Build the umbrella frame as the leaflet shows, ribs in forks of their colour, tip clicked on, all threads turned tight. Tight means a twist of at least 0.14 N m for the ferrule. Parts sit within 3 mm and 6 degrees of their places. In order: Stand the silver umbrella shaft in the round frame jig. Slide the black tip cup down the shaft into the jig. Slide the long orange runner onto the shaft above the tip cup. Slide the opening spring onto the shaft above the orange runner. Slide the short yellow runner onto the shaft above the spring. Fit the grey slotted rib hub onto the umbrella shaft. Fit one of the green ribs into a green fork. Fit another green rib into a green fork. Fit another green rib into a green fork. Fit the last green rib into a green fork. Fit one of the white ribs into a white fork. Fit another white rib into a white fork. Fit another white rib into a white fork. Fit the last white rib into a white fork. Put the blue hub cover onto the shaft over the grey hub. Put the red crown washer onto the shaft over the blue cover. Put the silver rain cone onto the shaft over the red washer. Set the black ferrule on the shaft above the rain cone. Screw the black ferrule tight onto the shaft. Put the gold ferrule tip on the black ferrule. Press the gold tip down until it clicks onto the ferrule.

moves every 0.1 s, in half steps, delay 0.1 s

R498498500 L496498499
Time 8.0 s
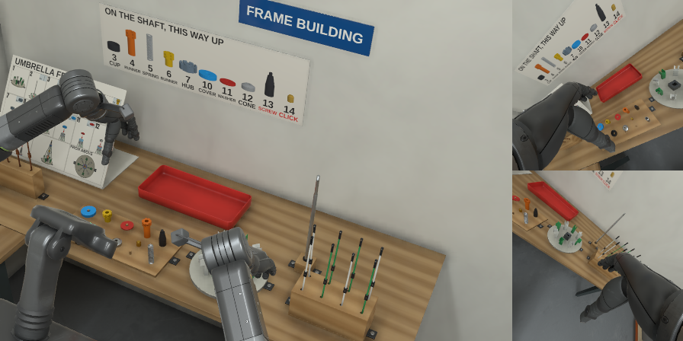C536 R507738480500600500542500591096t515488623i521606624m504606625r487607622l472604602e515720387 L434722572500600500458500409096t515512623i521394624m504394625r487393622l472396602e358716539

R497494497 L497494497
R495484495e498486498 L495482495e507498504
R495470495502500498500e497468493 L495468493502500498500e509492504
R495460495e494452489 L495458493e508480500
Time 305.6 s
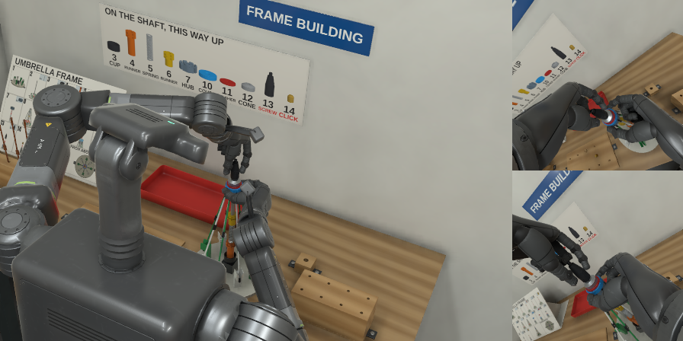C536 R502739563439526575577500563023t515521624i515572625m506545562r489543556l478542551e539765447 L501727563499600498456498410000t501463624i529441625m507455569r490459561l479460556e411683542

Lt513507500i487494500
Rt502514497i502487497 Lt512503500i489497500
Lt507497499i495503499
Lt503490498i499510498
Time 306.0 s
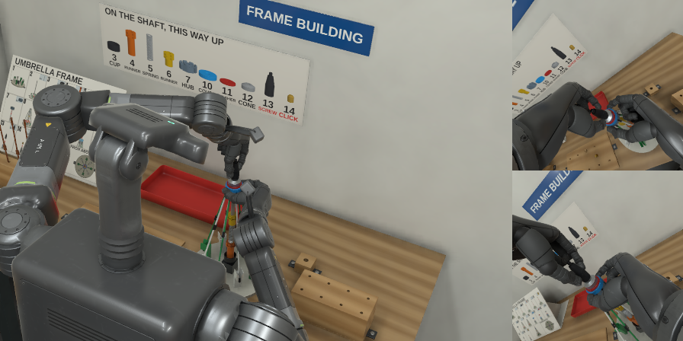C536 R502739563439526575577500563023t515521624i515572625m506545562r489543556l478542551e539765447 L501727563499600498456498410011t515470625i516434625m507455569r490459561l479460556e411683542

Lt501486497i501514497
Lt498488497i502513497
hold
Lt498488496i503513496
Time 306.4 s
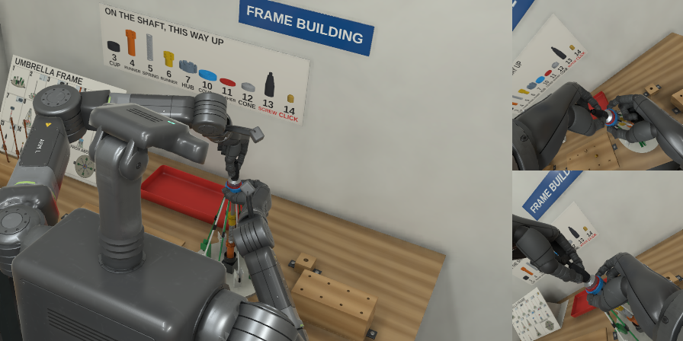C536 R502739563439526575577500563023t515521624i516572625m506545562r489543556l478542551e539765447 L501727563499600498456498410005t515467624i516438625m507455569r490459561l479460556e411682542

Lt498487497i504513496
Lt498487497
Lt498486497i503514496
Lt499485497i502514496
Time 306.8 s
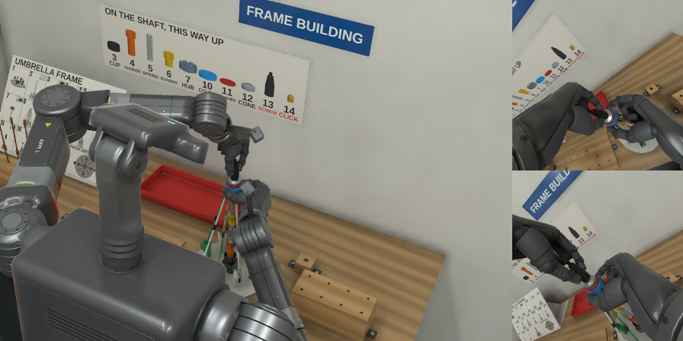C536 R502739563439526575577500563023t515521624i516572625m506545562r489543556l478542551e539765446 L501727563499600498456498410004t511466624i520438625m507455569r490459561l479460556e411682542

Li501514496
Lt502485498i500514496
Lt497498500i503503500
Lt495501500i504500500
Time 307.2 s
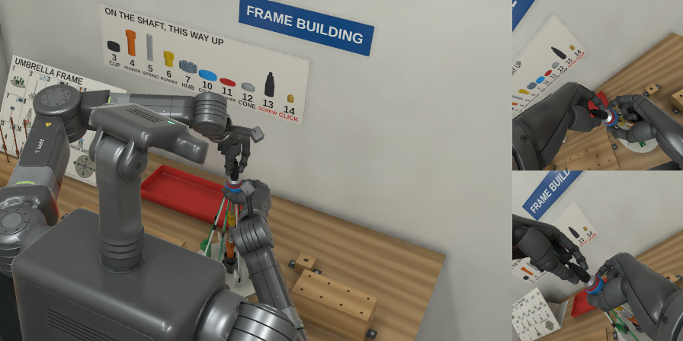C536 R502739563439526575577500563023t516521624i516572625m506545562r489543556l478542551e539765447 L501727563499600498456498410000t505462625i525442626m507455569r490459561l479460556e411682542

Li504499499
L500500498t499504499i500496499
Lt506507500i494493500
Lt512508500i489493500
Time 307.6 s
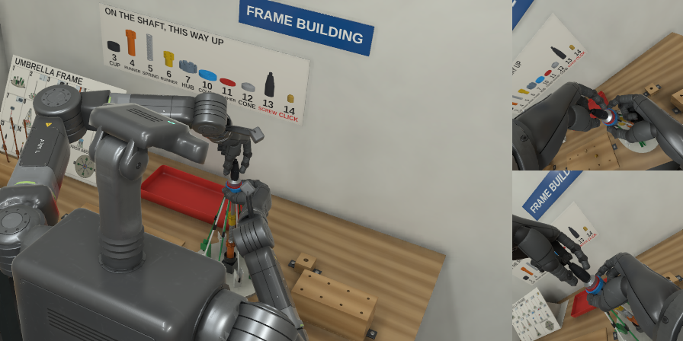C536 R502739563439526575577500563022t516521624i516572625m506545562r489543556l478542551e539765447 L501727563499600498456498410002t502465624i528439625m507455569r490459561l479460556e411683542

Lt513506500i488495500
Lt509500499i493501499
Lt504492498i497508498
Lt502487498i501513498
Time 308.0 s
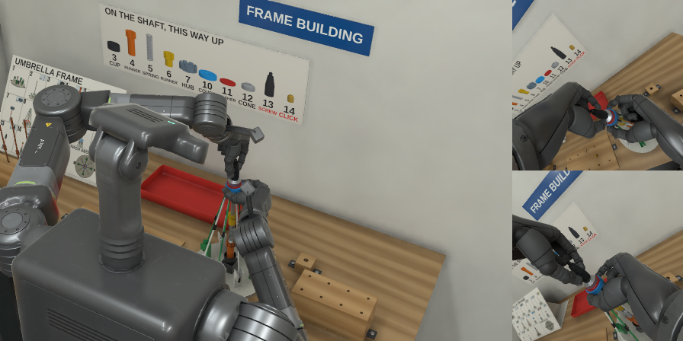C536 R502739563439526575577500563022t516521624i516572625m506545562r489543556l478542551e539765447 L501727563499600498456498410010t515470624i516435625m507455569r490459561l479460556e411683542

Lt498487497i502514497
hold
hold
Lt498488497i503513496
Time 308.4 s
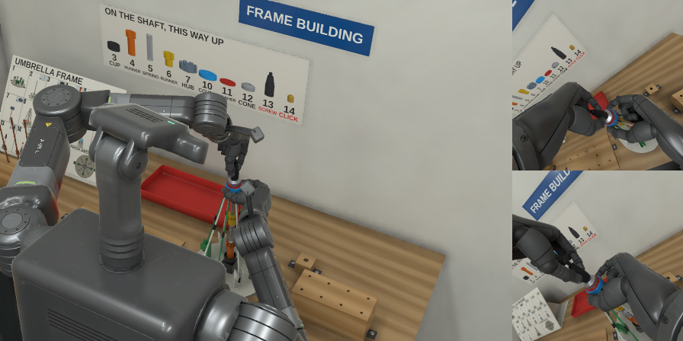C536 R502739563439526575577500563022t516521624i516572625m506545562r489543556l478542551e539765447 L501727563499600498456498410005t514467624i516438625m507455569r490459561l479460556e411683542

Lt498487497i504513496
Lt498486497i505513496
Lt499485497i504514496
Lt500485497
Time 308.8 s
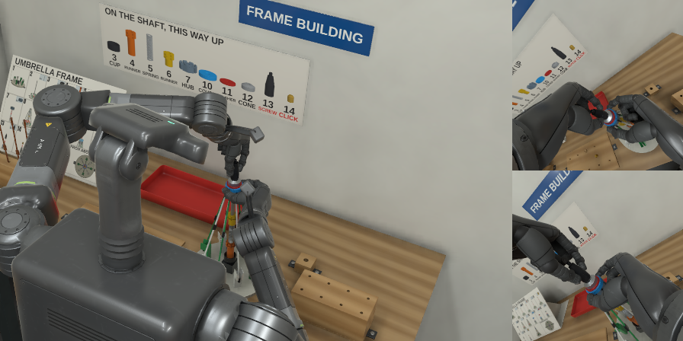C536 R502739563439526575577500563022t516521624i516572625m506545562r489543556l478542551e539765447 L501727563499600498456498410004t510466624i521439625m507455569r490459561l479460556e411683542

Li500514496
Lt497498500i502503500
Lt497500500i503500500
Lt495502500i503498500
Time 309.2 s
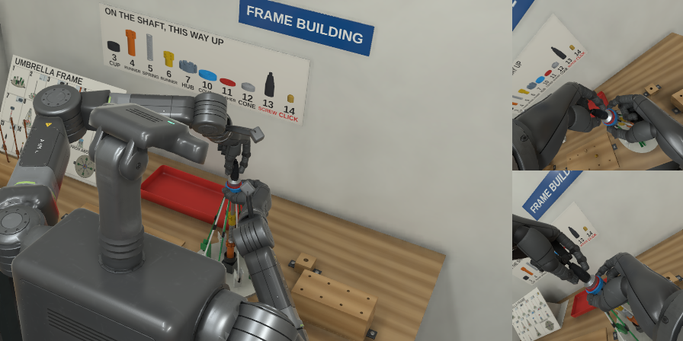C536 R502739563439526575577500563022t516521624i516572625m506545562r489543556l478542551e539765447 L501727563499600498456498410000t504462624i527443625m507455569r490459561l479460556e411683542

Lt498503500i502497500
Lt503506500i497494500
Lt510507500i491493500
Lt513506500i487494500
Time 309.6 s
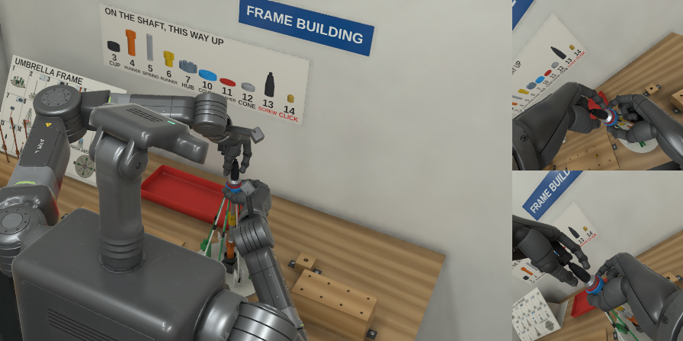C536 R502739563439526575577500563022t516521624i516572625m506545562r489543556l478542551e539765447 L501727563499600498456498410005t503467624i527438625m507455569r490459561l479460556e411683542

Lt511502500i490499500
Lt506496499i495505499
Lt503489498i500512498
Lt501486497i502514497
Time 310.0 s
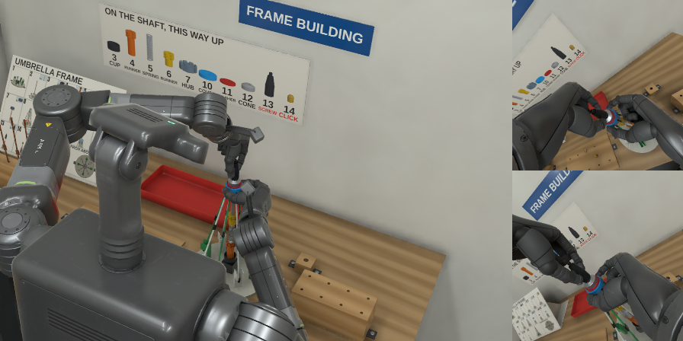C536 R502739563439526575577500563022t516521624i516572625m506545562r489543556l478542551e539765447 L501727563499600498456498410008t516468624i515436625m507455569r490459561l479460556e411683542

Lt498488497i502513496
hold
Lt497488497i503513496
Lt498487497i504513496
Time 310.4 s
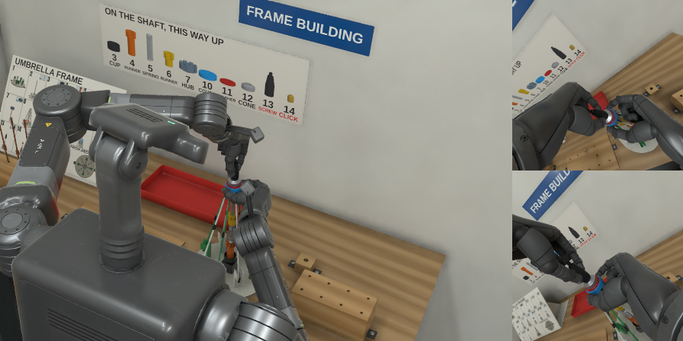C536 R502739563439526575577500563022t516521624i516572625m506545562r489543556l478542551e539765446 L501727563499600498456498410005t514467624i516438625m507455569r490459561l479460556e411683542

Lt498486497i504513496
Lt498486497i503514496
Lt499485497i502514496
Li501514496
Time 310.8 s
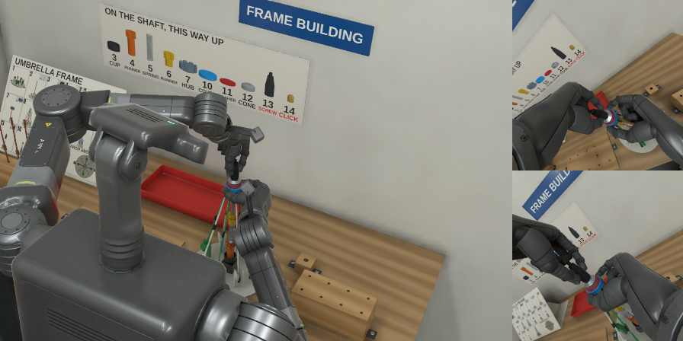C536 R502739563439526575577500563022t516521624i516572625m506545562r489543556l478542551e539765447 L501727563499600498456498410002t508465625i522439626m507455569r490459561l479460556e411683542

Li500514496
Lt497499500i503502499
Lt495502500i504499499
Lt496503500
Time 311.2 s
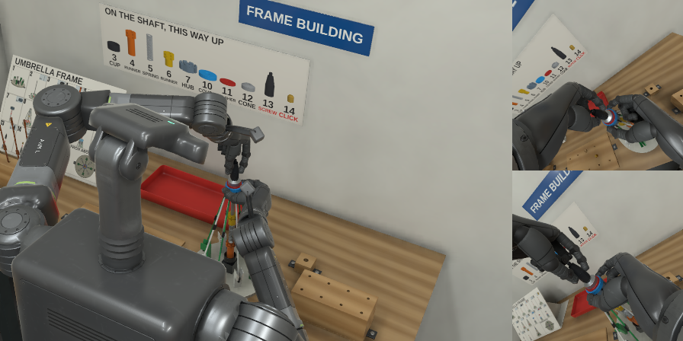C536 R502739563439526575577500563022t516521624i516572625m506545562r489543556l478542551e539765447 L501727563499600498456498410000t503462624i527442625m507455569r490459561l479460556e411682542

Lt501505500i500495500
Lt507507500i493493500
Lt513508500i489493500
Lt512505500i488496500
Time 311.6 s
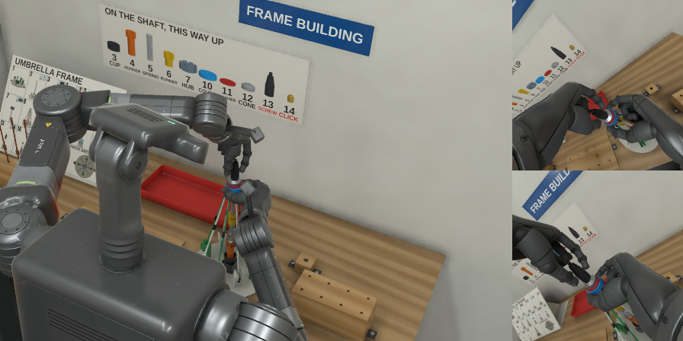C536 R502739563439526575577500563022t516521624i516572625m506545562r489543556l478542551e539765447 L501727563499600498456498410007t506468624i524436625m507455569r490459561l479460556e411683542

Lt508499500i493502500
Lt504491499i498509499
Lt502486497i502514497
Lt498488497i502513497
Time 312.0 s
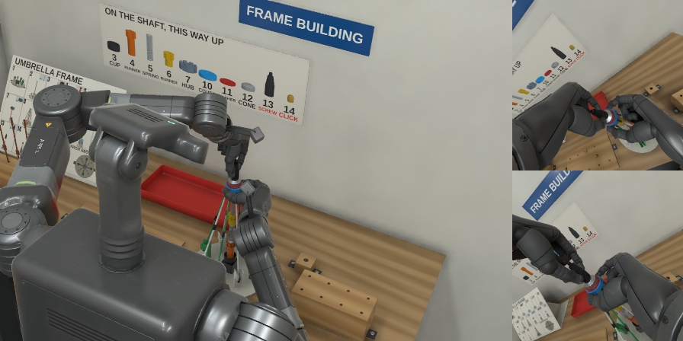C536 R502739563439526575577500563022t516521624i516572625m506545562r489543556l478542551e539765447 L501727563499600498456498410006t516467624i515437625m507455569r490459561l479460556e411683542

Lt498488497
Li502513496
Lt498487497i504513496
Lt497486497
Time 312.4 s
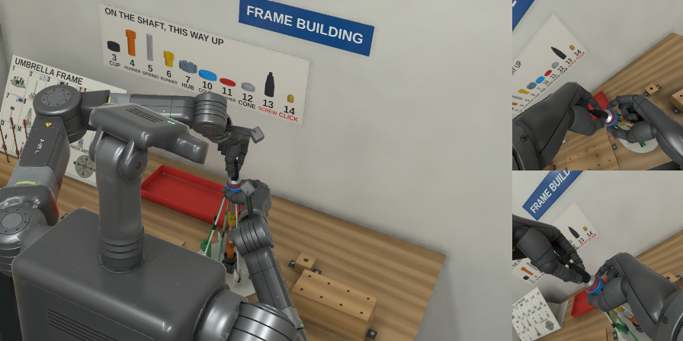C536 R502739563439526575577500563022t516521624i516572625m506545562r489543556l478542551e539765447 L501727563499600498456498410005t514467625i516438625m507455569r490459561l479460556e411683542

Li504514496
Lt499485497
Li502514496
Lt502486497i500514496
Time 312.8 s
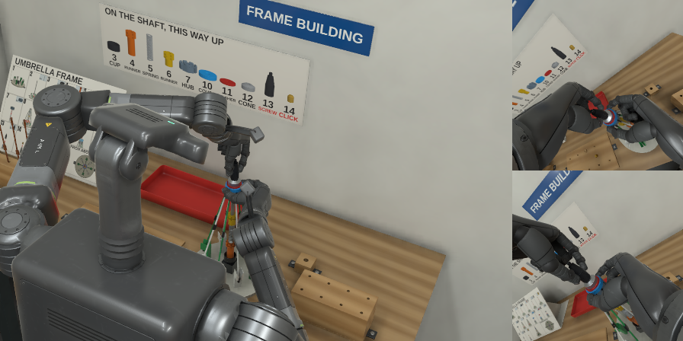C536 R502739563439526575577500563022t516521624i516572625m506545562r489543556l478542551e539765447 L501727563499600498456498410001t507464625i523440625m507455569r490459561l479460556e411683542

Lt497498500i503503500
Lt496500500i504500500
Lt496502500i505499499
L498500498t499503499i502497499
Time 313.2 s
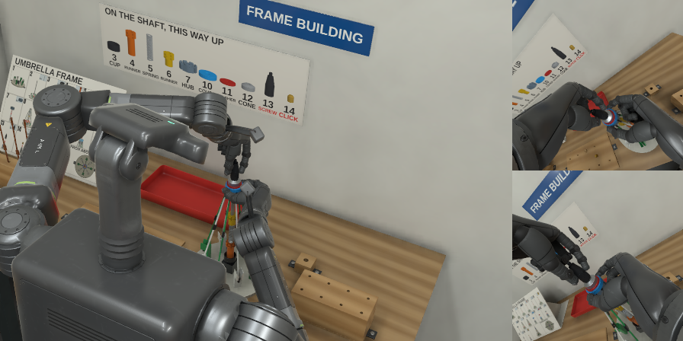C536 R502739563439526575577500563022t516521624i516572625m506545562r489543556l478542551e539765447 L501727563499600498456498410000t502463625i528442626m507455569r490459561l479460556e411683542

Lt504506500i495494500
Lt511508500i489493500
Lt513506500i487495500
Lt510501500i491499500
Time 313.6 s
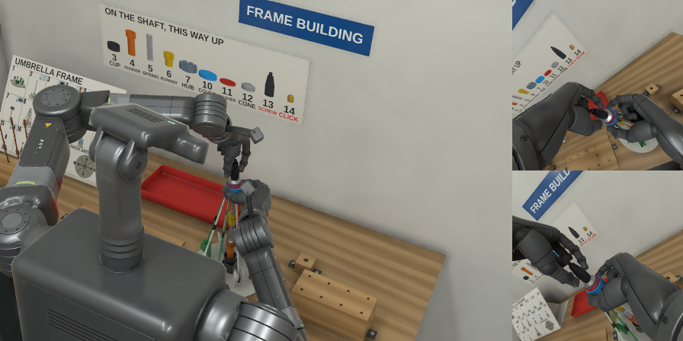C536 R502739563439526575577500563022t516521624i516572625m506545562r489543556l478542551e539765447 L501727563499600498456498410009t509469624i522435625m507455569r490459561l479460556e411683542

Lt505494499i496506499
Lt502488498i500512498
Lt501487497i502514497
Lt498489497
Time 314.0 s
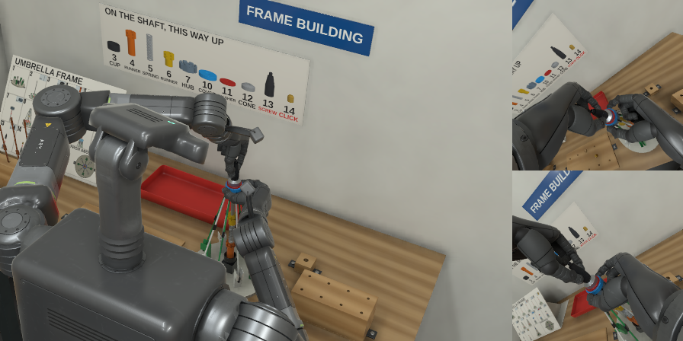C536 R502739563439526575577500563022t516521624i516572625m506545562r489543556l478542551e539765447 L501727563499600498456498410006t516467624i515437625m507455569r490459561l479460556e411683542

Lt498488497i503513496
Lt497488497
Lt497487497i504513496
Lt497486497i504514496
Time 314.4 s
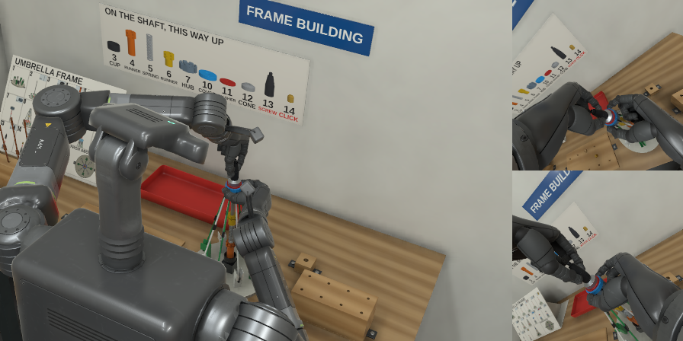C536 R502739563439526575577500563022t516521624i516572625m506545562r489543556l478542551e539765446 L501727563499600498456498410005t513466625i517438625m507455569r490459561l479460556e411683542

Lt498485497i504514496
Lt500485497i502515496
hold
Lt504487497i499514495
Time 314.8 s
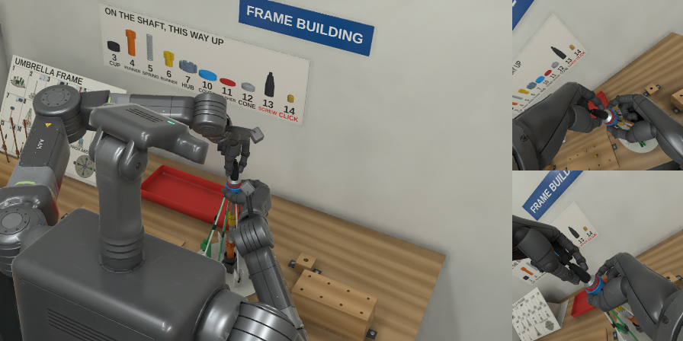C536 R502739563439526575577500563022t516521624i516572625m506545562r489543556l478542551e539765447 L501727563499600498456498410000t506463624i524441626m507455569r490459561l479460556e411683542

Lt497500500i503502499
Lt495502500i505499499
Lt496503500i503498500
Lt501505500i498495500
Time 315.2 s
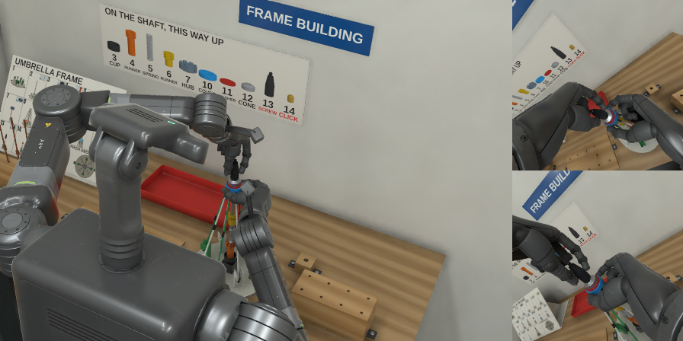C536 R502739563439526575577500563022t516521624i516572625m506545562r489543556l478542551e539765447 L501727563499600498456498410000t502463624i529442625m507455569r490459561l479460556e411683542

Lt509507500i492493500
Lt513507500i487494500
Lt512504500i489497500
Lt507497499i494504499
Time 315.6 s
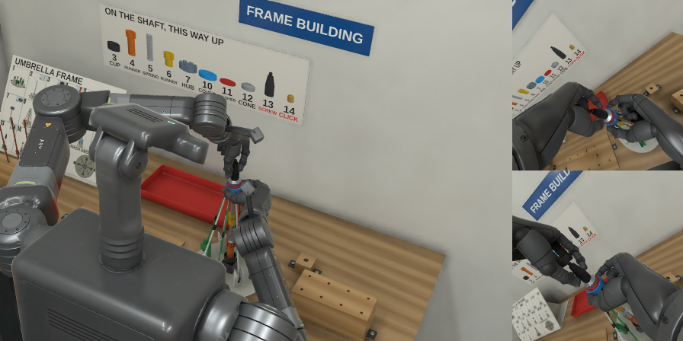C536 R502739563439526575577500563022t516521624i516572625m506545562r489543556l478542551e539765447 L501727563499600498456498410011t512470624i519434625m507455569r490459561l479460556e411683542

Lt503490498i499510498
Lt501486497i502514497
Lt498488497i502513497
hold
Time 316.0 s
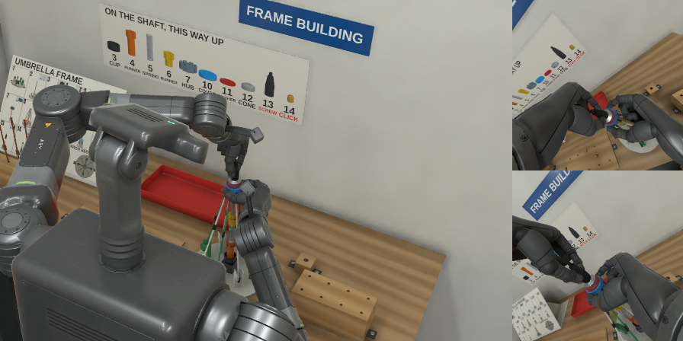C536 R502739563439526575577500563022t516521624i516572625m506545562r489543556l478542551e539765447 L501727563499600498456498410005t516467624i516438625m507455569r490459561l479460556e411683542

Lt498488497i503513496
Lt497487497i504513496
Li504514496
Lt498486497i504514496
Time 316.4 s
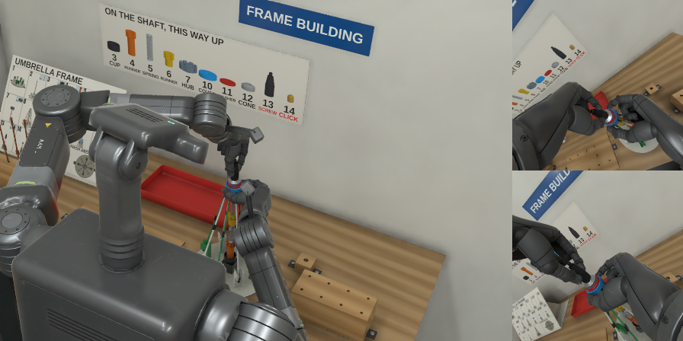C536 R502739563439526575577500563022t516521624i516572625m506545562r489543556l478542551e539765446 L501727563499600498456498410005t512466624i518438625m507455569r490459561l479460556e411683542

Lt499485497i503515496
Lt500485497
Li499514496
Lt497499500i502502499
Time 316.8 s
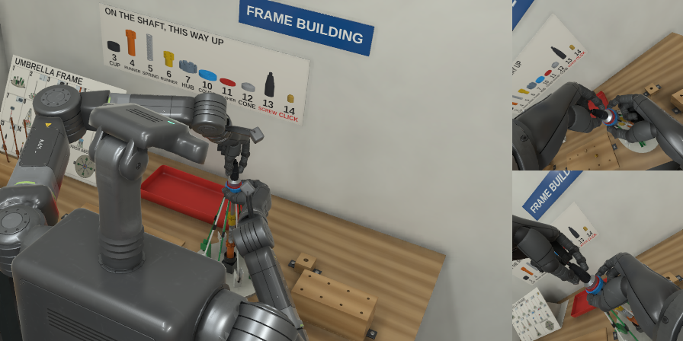C536 R502739563439526575577500563022t516521624i516572625m506545562r489543556l478542551e539765447 L501727563499600498456498410000t506463624i525441626m507455569r490459561l479460556e411683542

Lt496501500i504500499
Lt496502500i504499499
Lt500504500i501497500
L500498498t506507500i494494500
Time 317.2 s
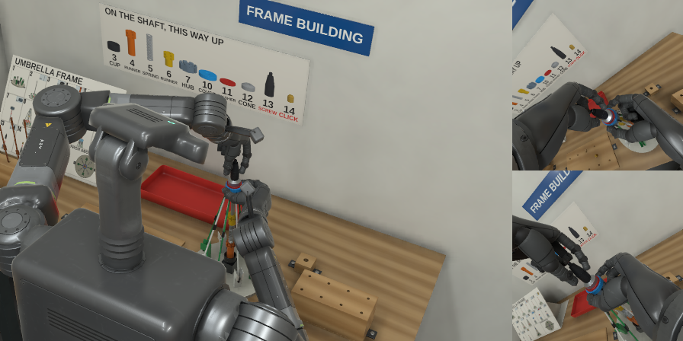C536 R502739563439526575577500563022t516521624i516572625m506545562r489543556l478542551e539765447 L501727563499600498456498410000t501463624i529441625m507455569r490459561l479460556e411683542

Lt512508500i489493500
Lt513506500i488495500
Lt508500500i492500500
Lt504492499i497508499
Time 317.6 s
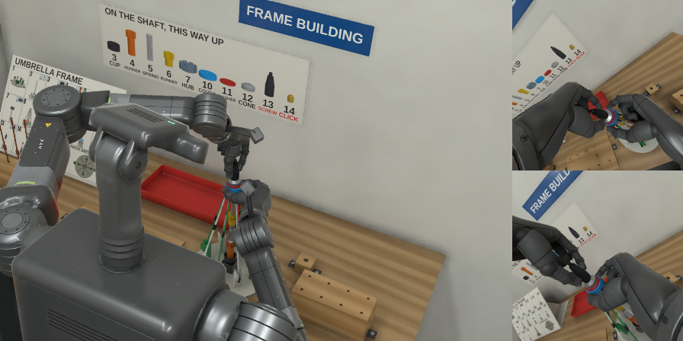C536 R502739563439526575577500563022t516521624i516572625m506545562r489543556l478542551e539765447 L501727563499600498456498410012t514471624i517434625m507455569r490459561l479460556e411683542

Lt502487497i501513497
Lt498487497i502514497
hold
Lt498488497
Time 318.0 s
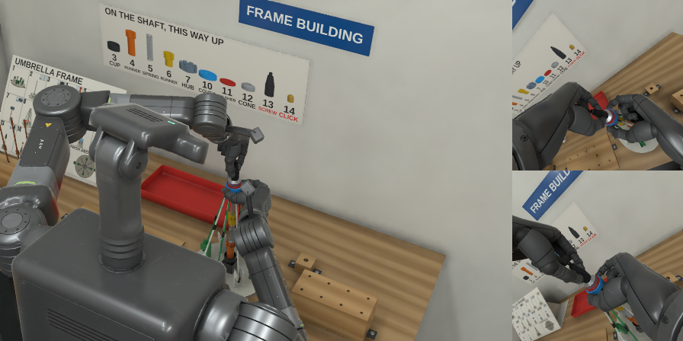C536 R502739563439526575577500563022t516521624i516572625m506545562r489543556l478542551e539765447 L501727563499600498456498410005t515467624i516438625m507455569r490459561l479460556e411683542

Lt498487497i503513496
Li504513496
Lt498486497i505513496
Lt499485497i504514496
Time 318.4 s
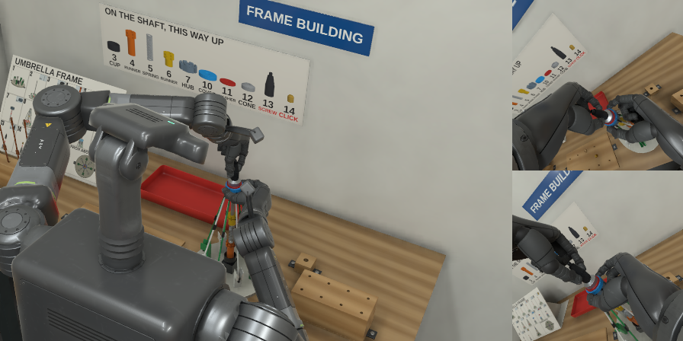C536 R502739563439526575577500563022t516521624i516572625m506545562r489543556l478542551e539765446 L501727563499600498456498410005t512466625i518438626m507455569r490459561l479460556e411683542

Lt499485497i502515496
Lt501485497
Lt497497499i502503499
Lt497500500i503500499
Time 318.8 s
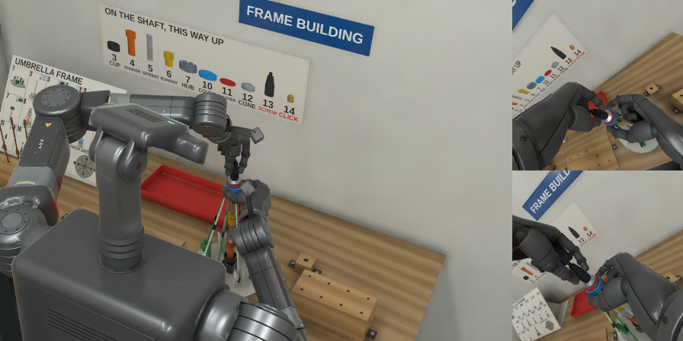C536 R502739563439526575577500563022t516521624i516572625m506545562r489543556l478542551e539765447 L501727563499600498456498410000t505462624i526442626m507455569r490459561l479460556e411683542

Lt495502500i504499499
Lt498503500i502498500
Lt503506500i497495500
Lt510507500i490493500
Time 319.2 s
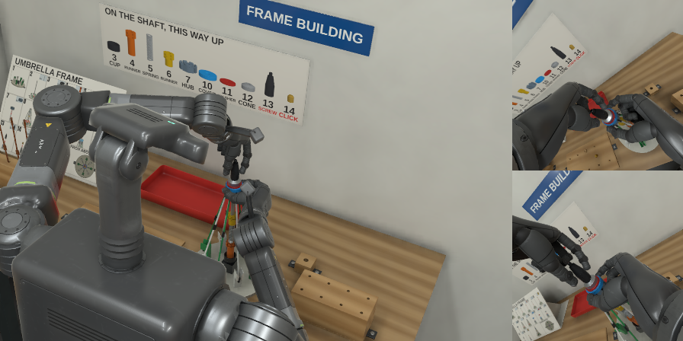C536 R502739563439526575577500563022t516521624i516572625m506545562r489543556l478542551e539765447 L501727563499600498456498410002t501464624i529440625m507455569r490459561l479460556e411683542

Lt513507500i487494500
Lt511503500i490498500
Lt506496499i496505499
Lt503489498i500512498
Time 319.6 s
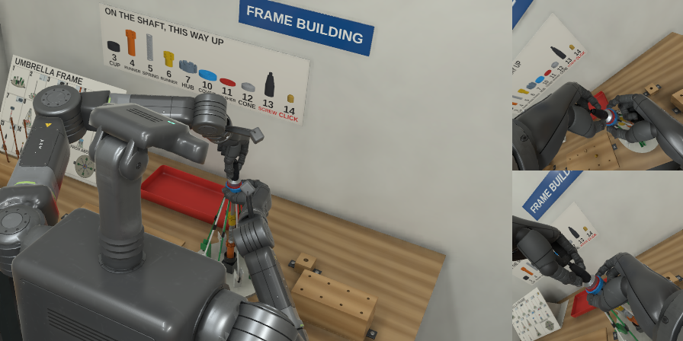C536 R502739563439526575577500563022t516521624i516572625m506545562r489543556l478542551e539765447 L501727563499600498456498410011t515471624i516434625m507455569r490459561l479460556e411683542

Lt501486497i501514497
Lt498488497i502513497
hold
Lt498488497i504512496
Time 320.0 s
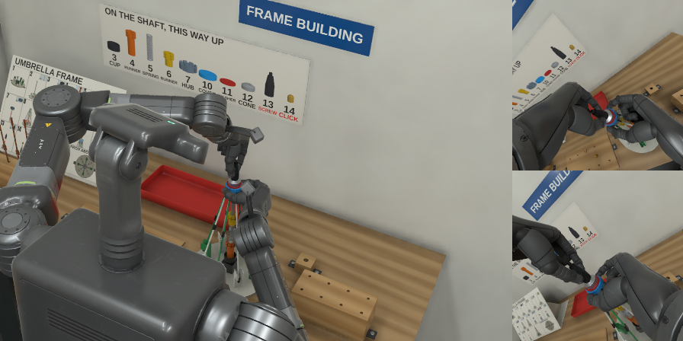C536 R502739563439526575577500563022t516521624i516572625m506545562r489543556l478542551e539765447 L501727563499600498456498410005t515467624i515438625m507455569r490459561l479460556e411683542

Lt498487497i504513496
Lt498486497i504513496
Lt498485497i503513496
Lt499485497i502514496
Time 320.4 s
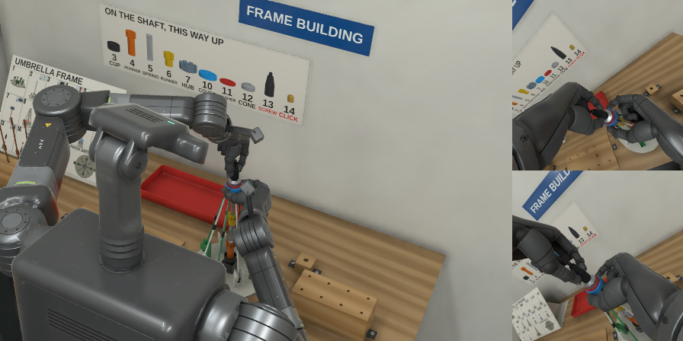C536 R502739563439526575577500563022t516521624i516572625m506545562r489543556l478542551e539765446 L501727563499600498456498410004t511466625i520439626m507455569r490459561l479460556e411683542

Lt501485497i501514496
Li499514495
Lt497499500i502502499
Lt496502500i504499499
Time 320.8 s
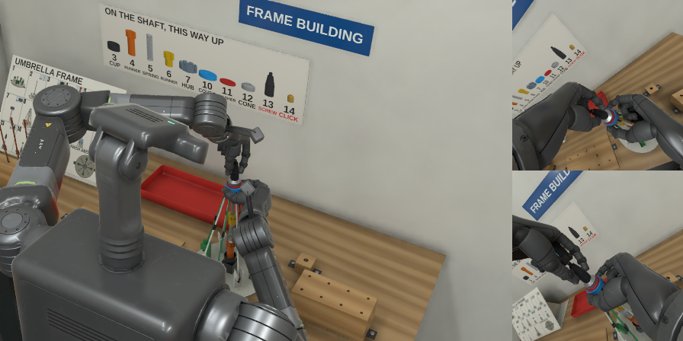C536 R502739563439526575577500563022t516521624i516572625m506545562r489543556l478542551e539765447 L501727563499600498456498410000t504461624i526442625m507455569r490459561l479460556e411683542

Lt496503500
Lt501505500i500496500
Lt507507500i493493500
Lt513507500i488493500
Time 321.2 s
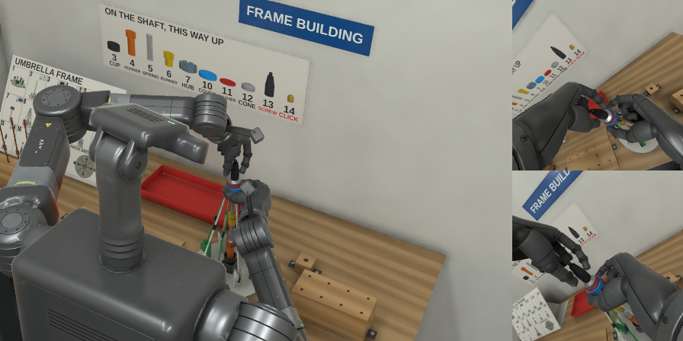C536 R502739563439526575577500563022t516521624i516572625m506545562r489543556l478542551e539765447 L501727563499600498456498410003t502465624i528439625m507455569r490459561l479460556e411683542

Lt512505500i488496500
Lt508499499i493502500
Lt503491498i498509499
Lt501486497i501514497
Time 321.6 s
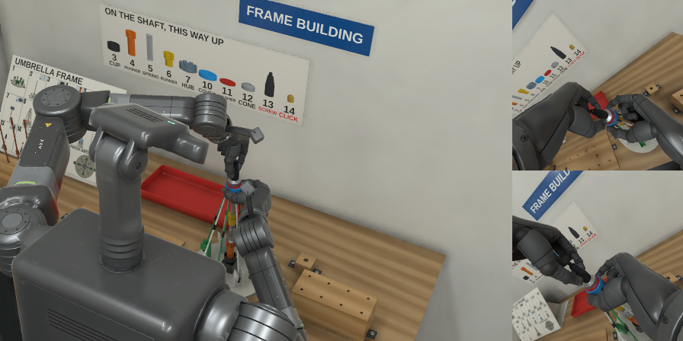C536 R502739563439526575577500563022t516521624i516572625m506545562r489543556l478542551e539765447 L501727563499600498456498410011t515470624i516434625m507455569r490459561l479460556e411683542

Lt498488498i502513497
Lt498489497
Lt498488497i503513496
Lt498488497i504513496
